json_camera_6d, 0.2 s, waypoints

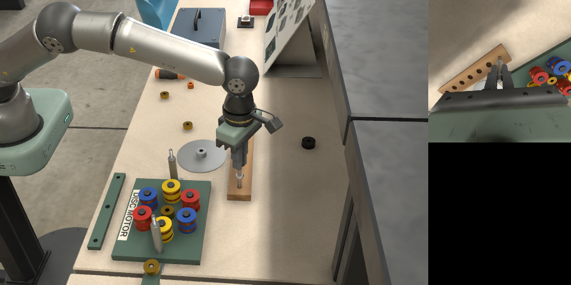R 57 43 1013, 4 77 64, -58 54 -61, 9. Camera 782, -4 -77 -64
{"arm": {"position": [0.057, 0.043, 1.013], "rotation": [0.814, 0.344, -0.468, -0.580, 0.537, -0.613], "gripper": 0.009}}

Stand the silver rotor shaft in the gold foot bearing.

{"arm": {"position": [0.057, 0.030, 1.002], "rotation": [0.814, 0.344, -0.469, -0.580, 0.536, -0.613], "gripper": 0.000}}
